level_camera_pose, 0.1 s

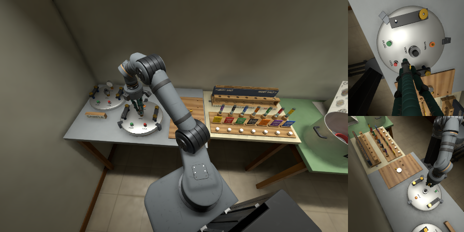R -225 673 595, 0 100 0, -44 0 90, 24. Base. Head -28 51. Camera 834, 0 78 63, 100 0 0
R444668399500600500456500590024 B500500500 E500500

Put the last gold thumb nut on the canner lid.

R430666400500600501432499573015
